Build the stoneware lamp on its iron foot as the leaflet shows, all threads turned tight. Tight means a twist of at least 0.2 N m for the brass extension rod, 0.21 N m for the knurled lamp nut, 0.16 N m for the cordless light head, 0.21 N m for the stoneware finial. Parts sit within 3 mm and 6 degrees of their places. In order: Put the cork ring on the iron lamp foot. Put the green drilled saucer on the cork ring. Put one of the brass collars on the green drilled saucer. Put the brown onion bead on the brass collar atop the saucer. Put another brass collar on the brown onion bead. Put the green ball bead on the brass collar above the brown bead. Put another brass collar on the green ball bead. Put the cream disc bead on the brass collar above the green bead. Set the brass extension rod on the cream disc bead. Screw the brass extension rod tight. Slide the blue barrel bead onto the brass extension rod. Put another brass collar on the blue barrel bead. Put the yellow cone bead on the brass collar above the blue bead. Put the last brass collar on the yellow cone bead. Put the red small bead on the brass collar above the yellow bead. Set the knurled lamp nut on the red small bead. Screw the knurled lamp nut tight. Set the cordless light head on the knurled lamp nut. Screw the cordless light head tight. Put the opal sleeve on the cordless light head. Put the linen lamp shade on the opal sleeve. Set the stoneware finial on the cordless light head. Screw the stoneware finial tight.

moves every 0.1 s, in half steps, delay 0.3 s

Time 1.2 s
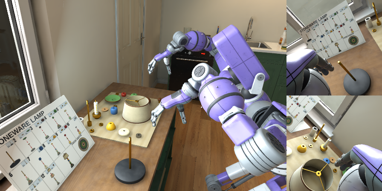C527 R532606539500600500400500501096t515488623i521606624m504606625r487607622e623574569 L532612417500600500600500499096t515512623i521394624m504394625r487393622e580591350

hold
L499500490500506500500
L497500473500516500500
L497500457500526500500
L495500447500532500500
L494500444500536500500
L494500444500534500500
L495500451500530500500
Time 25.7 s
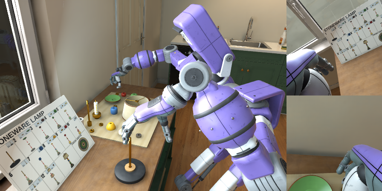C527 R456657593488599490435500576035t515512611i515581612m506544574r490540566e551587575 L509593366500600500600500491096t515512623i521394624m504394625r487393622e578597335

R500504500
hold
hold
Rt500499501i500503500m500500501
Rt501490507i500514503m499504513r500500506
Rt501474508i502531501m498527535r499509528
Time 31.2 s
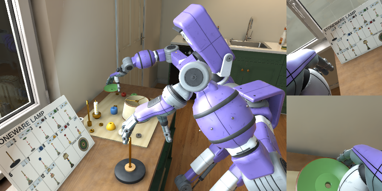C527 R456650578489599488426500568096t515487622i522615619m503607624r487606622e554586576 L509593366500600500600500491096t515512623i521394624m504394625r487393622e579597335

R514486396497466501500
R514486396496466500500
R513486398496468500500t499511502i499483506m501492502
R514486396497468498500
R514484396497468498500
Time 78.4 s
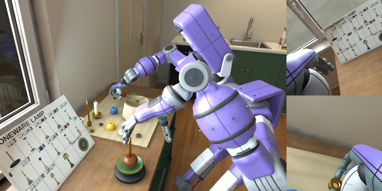C527 R461663561489599487420499560012t518528607i518564608m506544565r490542558e552586575 L509593366500600500600500491096t515512623i521394624m504394625r487393622e579597335

R515482415498466499500
R516486410498464499500
R516488410500462500500
R516488410500464500500
R515488412498464499500
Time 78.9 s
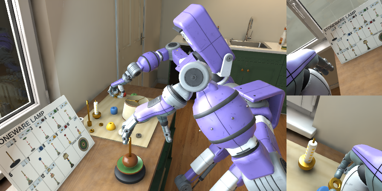C527 R465651539494599484406499533012t518528607i518564608m506545565r490542558e554583575 L509593366500600500600500491096t515512623i521394624m504394625r487393622e579597335

R515488412498464499500
R515486415498466499500
R517486411500464500500
R515486412500464500500
R517486409498462499500
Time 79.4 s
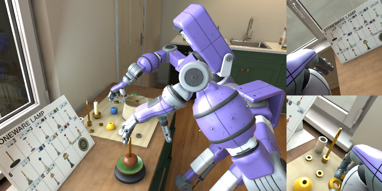C527 R470647514500599483400500498012t518528607i518564608m506545565r490542558e548587574 L509593366500600500600500491096t515512623i521394624m504394625r487393622e579597335

R515488412498464499500
R515488412500464500500
R515486412500464500500e441542462
R515486412498466499500e438534454
R516486410498466499500e439534450
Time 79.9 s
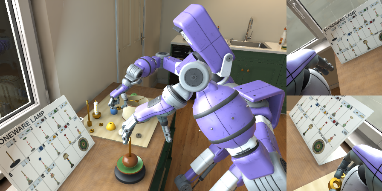C527 R475644490506599484407500464012t518528607i518564608m506545565r490542558e536598570 L509593366500600500600500491096t515512623i521394624m504394625r487393622e579597335

R517486409500464500500e436532439
R517486409500464500500
R517486409500464500500
R516488413499464502500
R516486410497464501500
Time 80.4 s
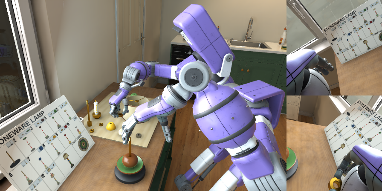C527 R479640465511599487424500435012t518528607i518564608m506545565r490542558e519608556 L509593366500600500600500491096t515512623i521394624m504394625r487393622e578597335

R516486413498466499500
R516486410500464500500
R517488411500464500500
R516488422500470500500
R513490436499474502500e479490435
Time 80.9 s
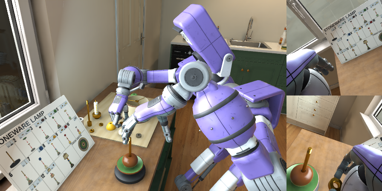C527 R484636441515598491450500413012t518528607i518564608m506545565r490542558e504614535 L509593366500600500600500491096t515512623i521394624m504394625r487393622e578597335

R507494458499484502500
hold
R501498498498500499500
hold
R500500500500500500500
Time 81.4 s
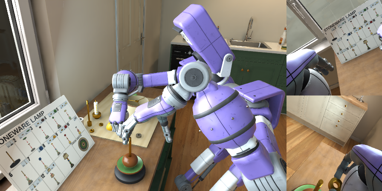C527 R488633422516599496475500403012t518528607i518564608m506545565r490542558e497613516 L509593366500600500600500491096t515512623i521394624m504394625r487393622e578597335

R510502499
R527502492501500503500
R533506491500500504500
R522514494
R508520498
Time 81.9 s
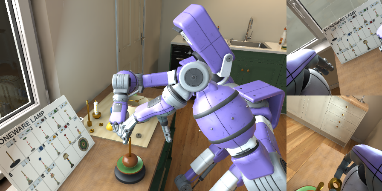C527 R489633421517599496475500403012t518528607i518564608m506545565r490542558e497613515 L509593366500600500600500491096t515512623i521394624m504394625r487393622e578597335

R500518500
R500518500499500497500
R500518500498500495500
R500516500498500487500
R497510501495500476500
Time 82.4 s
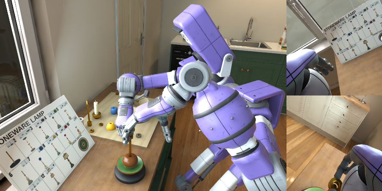C527 R494637420515599496475500403012t518528607i518564608m506545565r490542558e498615515 L509593366500600500600500491096t515512623i521394624m504394625r487393622e578597335

R497512501491500472500
R500518500492500473500
R500536500496500479500
R500560500499500490500
R500572500499500497500
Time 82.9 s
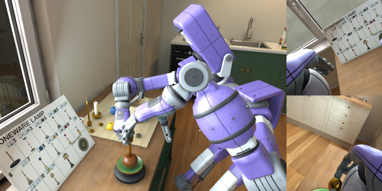C527 R494641420530595492475499403012t518528607i518564608m506545565r490542558e499620516 L509593366500600500600500491096t515512623i521394624m504394625r487393622e578597335

R500570500
R500552500
R500536500
R500520500
hold
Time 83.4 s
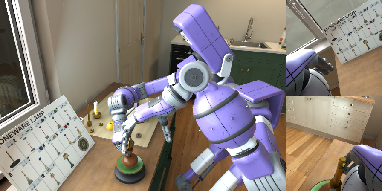C527 R494656420539591490475500403012t518528607i518564608m506545565r490542558e503628517 L509593366500600500600500491096t515512623i521394624m504394625r487393622e578597335

R500502500
hold
hold
Rt499501499i500497499
Rt500500501i500499500
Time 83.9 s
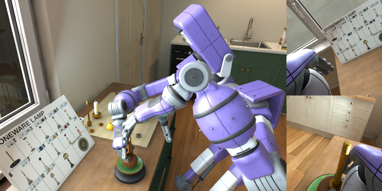C527 R494661420539591490475500403012t518528607i518564608m506545565r490542558e504631517 L509593366500600500600500491096t515512623i521394624m504394625r487393622e578597335

Rt500499500i500501500
Rt500498500i500502500
Rt500497500i500502500
Rt500497500i500503499
Rt499497500i499505500m500499504r500499503
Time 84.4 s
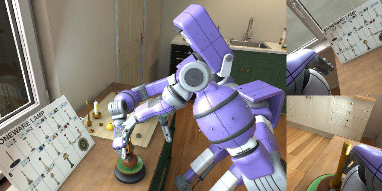C527 R494661420539591490475500403013t518527607i518565608m506545565r490542558e504630517 L509593366500600500600500491096t515512623i521394624m504394625r487393622e578597335

Rm500500506r500499505
Ri499502500m500500506r500499505
Rt500500499m500500505r500499505
Rm500499504
hold
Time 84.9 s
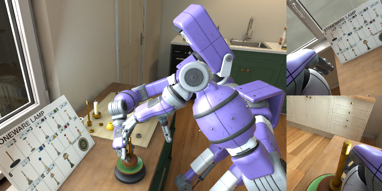C527 R494661420539591490475500403020t517523607i517571608m506544569r490541562e504631517 L509593366500600500600500491096t515512623i521394624m504394625r487393622e578597335

R493484501m500500501r500500501e493486501
R481458505
R466444520500502500500
R454446541500506500500
R460458564502510501500
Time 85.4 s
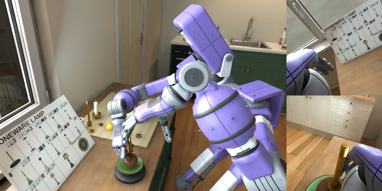C527 R493658420539591490475500403019t517523606i517571608m506543574r490540566e504629517 L509593366500600500600500491096t515512623i521394624m504394625r487393622e578597335

R484480590503514502500
R501490606503518502500
R506494609503520502500
R507496607503520502500e554468601
R507496607503520502500e560458598
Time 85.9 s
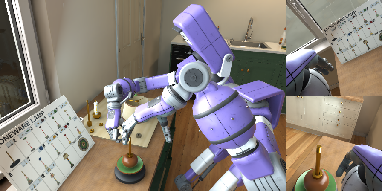C527 R485648437537592487466501406019t517523606i517571608m506544574r490540566e504623528 L509593366500600500600500491096t515512623i521394624m504394625r487393622e578597335

R505494606502520501500e567454590
R504494608502520501500e572446581
R505494606503520502500e577434575
R505494606503518502500
R507496607503518502500
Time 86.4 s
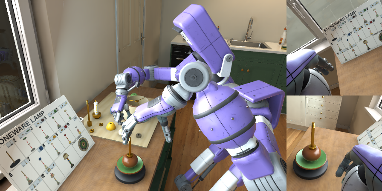C527 R486646467531593483448501415019t517523606i517571608m506544574r490540566e520613556 L509593366500600500600500491096t515512623i521394624m504394625r487393622e578597335

R507496607503520502500
R506494609503520502500
R504494608503520502500
R504494608503520502500
R506494609503520502500
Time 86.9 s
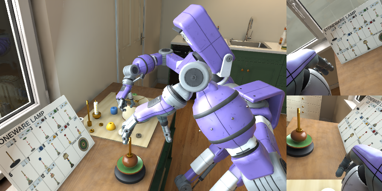C527 R488645496525595480433502426019t517523606i517571608m506544574r490540566e543592573 L509593366500600500600500491096t515512623i521394624m504394625r487393622e578597335

R506496609503520502500
R505496606503520502500
R506494609503520502500
R507494607503520502500
R506496604504520500500
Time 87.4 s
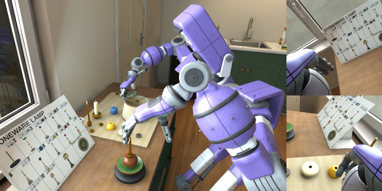C527 R488643526519596478420502440019t517523606i517571608m506544574r490540566e562575575 L509593366500600500600500491096t515512623i521394624m504394625r487393622e578597335

R504496608504520500500
R505494606503520502500
R506494604503520502500
R507496607505520503500
R505496606505518503500
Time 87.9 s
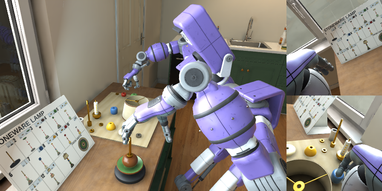C527 R490642556513597478410502457019t517523606i517571608m506544574r490540566e573573575 L509593366500600500600500491096t515512623i521394624m504394625r487393622e578597335

R504504603503518502500
R505520594503518502500
R504540580503516502500e492540510
R503564561503512502500
R501572535502508501500
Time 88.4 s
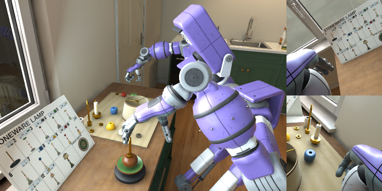C527 R491642584506597478403500474019t517523606i517571608m506544574r490540566e576576576 L509593366500600500600500491096t515512623i521394624m504394625r487393622e578597335

R501568514e491538504
R500548504e496532503
R499520502
hold
hold
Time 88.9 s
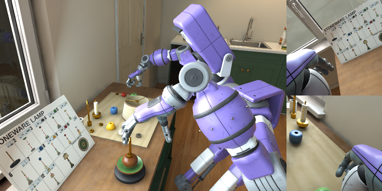C527 R491659596504598479402500482019t517523606i517571608m506544574r490540566e573587578 L509593366500600500600500491096t515512623i521394624m504394625r487393622e579597335

hold
Rt500498504i499503505
Rt501489513i498514514
Rt500477517i498526515
Rt499470512i500529509
Rt498477504i501518502
Rt498488499i501508499
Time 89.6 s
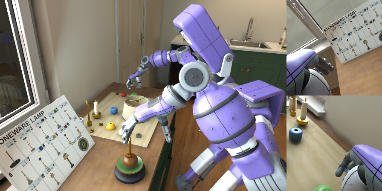C527 R491660596504598480402500482026t517519612i515577616m506544574r490540566e573589578 L509593366500600500600500491096t515512623i521394624m504394625r487393622e578597335

Rt499496499
hold
hold
hold
hold
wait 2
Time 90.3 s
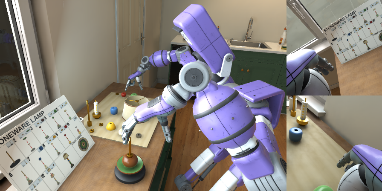C527 R491660596504598480402500482072t515488623i515606623m506544574r490540566e573589578 L509593366500600500600500491096t515512623i521394624m504394625r487393622e578597335

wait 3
R501506498t500501500i500496501
R501512498t500506501i500488502
R501514498t500511501
R503516499t500514501i500492501
R501516498t500506500i500494500
R500516500t500505500
R500516500t500504500i500496500
R502520501t500509500i500492500m500500497r500500497
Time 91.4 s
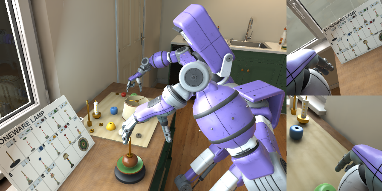C527 R492663596504598479402500482055t515499624i515594625m506544574r490540566e572590578 L509593366500600500600500491096t515512623i521394624m504394625r487393622e578597335

R502520501t500501500i499500500m500500501r500500501e500514500
R500520500i500502500m500500501r500500501e503518499
R500520500i500504500e500518500
R500520500e496510500
R500522500
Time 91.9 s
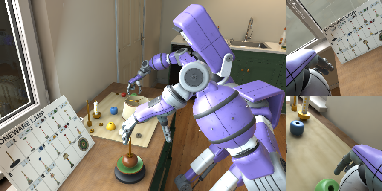C527 R492668596503598479402500482042t515508624i515585625m506544573r490540565e571593578 L509593366500600500600500491096t515512623i521394624m504394625r487393622e579597335

R500520500
R500512500
hold
hold
hold
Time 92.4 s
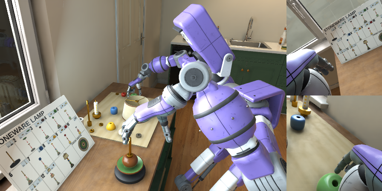C527 R492673596504598479402500482047t516505624i515589625m506544574r490540566e570596578 L509593366500600500600500491096t515512623i521394624m504394625r487393622e579597335

R500500500
Rt500503500i500497500
Rt500505500i500495500
Ri500495500
Rt500504500i500495500
Rt500504500i500495500
Rt500504500i500495500
Rt499504500i500495500
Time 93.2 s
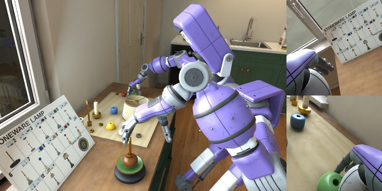C527 R492674596504598480402500482040t516509624i515584625m506544574r490540566e570596578 L509593366500600500600500491096t515512623i521394624m504394625r487393622e579597335

Rt499502500i500496500
Rt500508499i501491499m500500497r500500498
Rt501514499i501486499r500500497
Rm500500497r500500497
Rt501516498i501484498m500500497r500500497
Rm500500497r500500497
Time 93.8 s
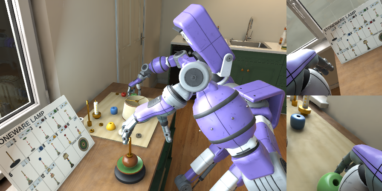C527 R492674596504598480402500482035t515512624i515580625m506544573r490540565e570596578 L509593366500600500600500491096t515512623i521394624m504394625r487393622e579597335

Rm500500497r500500497
Rm500500497r500500497
R500496500
R500468500m500500497r500501497
R500434496
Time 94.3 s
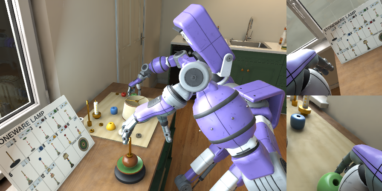C527 R492674596504598480402500482034t515513624i515580626m506544568r490540560e570596578 L509593366500600500600500491096t515512623i521394624m504394625r487393622e579597335

R500412484500498500500
R499402470500494500500m500501498r500501499
R496408450500492500500
R494424428500488500500
R494446412498486499500
